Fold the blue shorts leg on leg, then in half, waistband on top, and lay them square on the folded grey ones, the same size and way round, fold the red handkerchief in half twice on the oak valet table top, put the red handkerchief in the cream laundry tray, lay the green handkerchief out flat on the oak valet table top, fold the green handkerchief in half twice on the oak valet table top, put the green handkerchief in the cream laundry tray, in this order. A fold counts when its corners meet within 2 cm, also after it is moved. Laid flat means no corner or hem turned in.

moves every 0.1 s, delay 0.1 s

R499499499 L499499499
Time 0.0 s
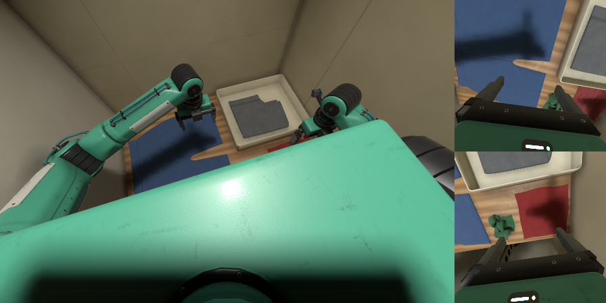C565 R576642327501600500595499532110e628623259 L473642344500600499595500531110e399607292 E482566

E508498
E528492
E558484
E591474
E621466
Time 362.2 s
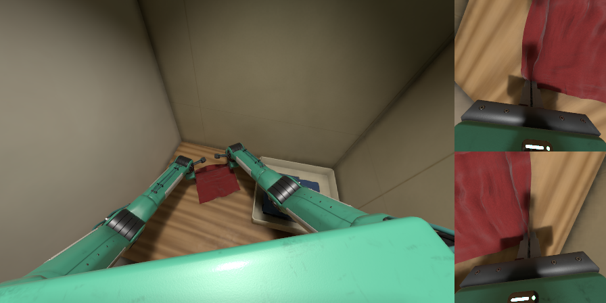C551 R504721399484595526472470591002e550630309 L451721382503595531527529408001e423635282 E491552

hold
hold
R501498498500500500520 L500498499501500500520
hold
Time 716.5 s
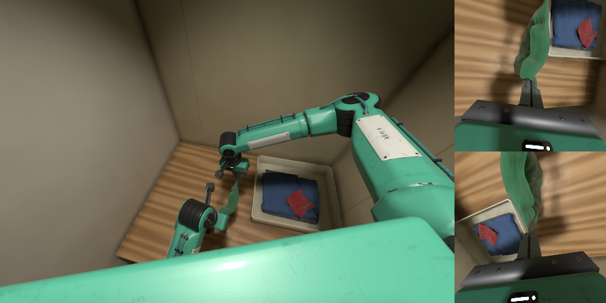C551 R513665343519598493409520535002e587573340 L496665299529594521591480465002e450652208 E491552

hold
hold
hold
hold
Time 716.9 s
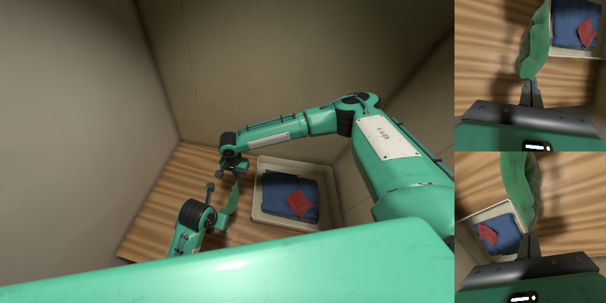C551 R513665343519598493409520535002e587573340 L496665299529594521591480465002e450652208 E491552

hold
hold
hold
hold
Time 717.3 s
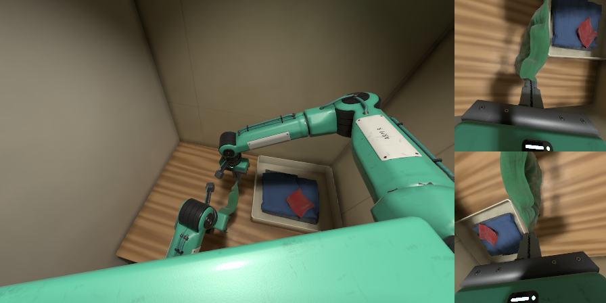C551 R513665343519598493409520535002e587573340 L496665299529594521591480465002e450652208 E491552

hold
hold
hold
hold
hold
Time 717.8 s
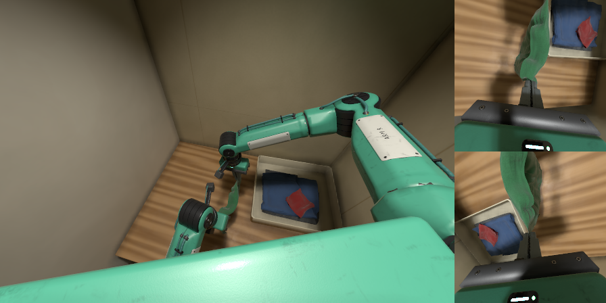C551 R513665343519598493409520535002e587573340 L496665299529594521591480465002e450652208 E491552

R499502499 L499502499
R499508499e499510500 L499508499e500509501
R500514499e499516500 L499515499e501517502
R500515499e500517500 L500516499e501519502
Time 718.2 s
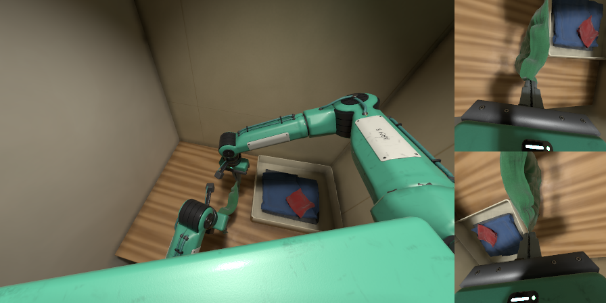C551 R513666343519598493409520535002e587572340 L496666299529594521591480465002e450650208 E491552

R500509499e499511500 L500509499e501512502
hold
hold
hold
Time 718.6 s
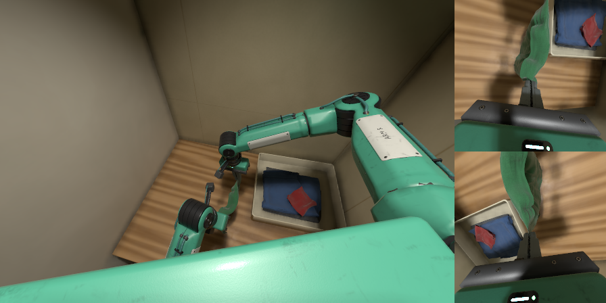C551 R513665343519598493409520535002e587573340 L496665299529594521591480465002e450652208 E491552

hold
hold
hold
hold
hold
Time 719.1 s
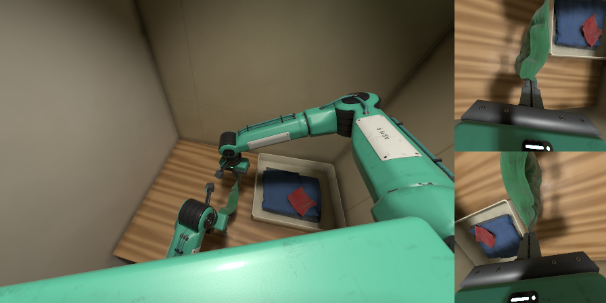C551 R513665343519598493409520535002e587573340 L496665299529594521591480465002e450652208 E491552

hold
hold
R495503500500499500500 L497503498500499501500
R491507502500497500500 L494508496500498501500
R487512503500496500500 L491512495499497501500
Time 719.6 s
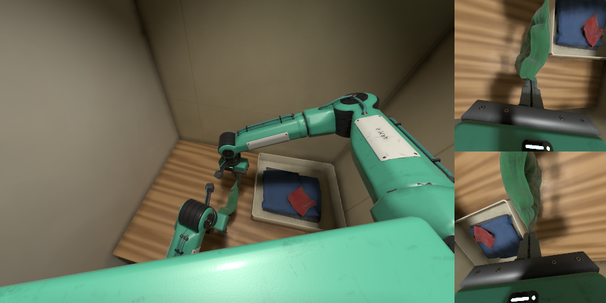C551 R511666343519598493408520534002e586573340 L495666299528594521592480466002e449652208 E491552

R484514503501496500500 L488514495499497501500
R482515503501497500500 L486515496498498501500
R482515502 L485515497
R481516502500499500500 L484516497498499500500
